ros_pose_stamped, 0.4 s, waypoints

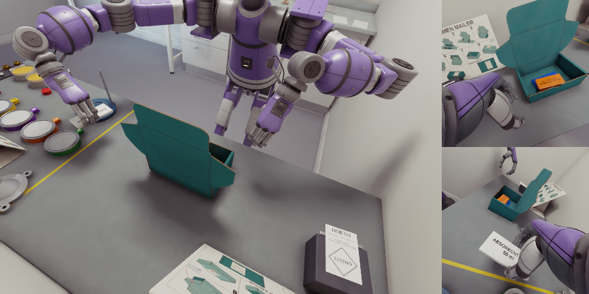R 595 -353 923, 0 0 -100, 22 97 0, 50, tips 15 12 125, 21 77 126, 4 78 125, -13 77 122. L 443 163 951, -19 -29 -94, -98 0 20, 40, tips 15 -19 124, 21 -74 125, 4 -74 125, -13 -75 121. Base. Camera 918 220 1378, -64 -21 -74, -40 92 8
right_pose: {position: {x: 0.5955, y: -0.3527, z: 0.9228}, orientation: {x: -0.112, y: -0.994, z: 0.000, w: 0.001}}
right_gripper: {position: 0.0504}
right_thumb: {thumb_x: 0.0153, thumb_y: 0.0120, thumb_z: 0.1245}
right_index: {index_x: 0.0212, index_y: 0.0773, index_z: 0.1257}
right_middle: {middle_x: 0.0039, middle_y: 0.0775, middle_z: 0.1253}
right_ring: {ring_x: -0.0125, ring_y: 0.0773, ring_z: 0.1216}
left_pose: {position: {x: 0.4434, y: 0.1632, z: 0.9511}, orientation: {x: 0.707, y: -0.685, z: 0.035, w: 0.173}}
left_gripper: {position: 0.0402}
left_thumb: {thumb_x: 0.0150, thumb_y: -0.0190, thumb_z: 0.1242}
left_index: {index_x: 0.0212, index_y: -0.0743, index_z: 0.1254}
left_middle: {middle_x: 0.0040, middle_y: -0.0741, middle_z: 0.1250}
left_ring: {ring_x: -0.0126, ring_y: -0.0754, ring_z: 0.1214}
base: {forward: 0.0000, left: 0.0000, turn_left: 0.000}

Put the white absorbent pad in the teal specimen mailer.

right_pose: {position: {x: 0.5957, y: -0.3524, z: 0.9230}, orientation: {x: -0.112, y: -0.994, z: 0.000, w: 0.000}}
right_gripper: {position: 0.0356}
right_thumb: {thumb_x: 0.0143, thumb_y: 0.0260, thumb_z: 0.1225}
right_index: {index_x: 0.0209, index_y: 0.0700, index_z: 0.1251}
right_middle: {middle_x: 0.0040, middle_y: 0.0733, middle_z: 0.1248}
right_ring: {ring_x: -0.0123, ring_y: 0.0766, ring_z: 0.1214}
left_pose: {position: {x: 0.4433, y: 0.1634, z: 0.9511}, orientation: {x: 0.707, y: -0.685, z: 0.035, w: 0.173}}
left_gripper: {position: 0.0399}
left_thumb: {thumb_x: 0.0151, thumb_y: -0.0188, thumb_z: 0.1243}
left_index: {index_x: 0.0211, index_y: -0.0744, index_z: 0.1254}
left_middle: {middle_x: 0.0039, middle_y: -0.0746, middle_z: 0.1251}
left_ring: {ring_x: -0.0126, ring_y: -0.0745, ring_z: 0.1214}
base: {forward: -0.0887, left: 0.0214, turn_left: -0.045}
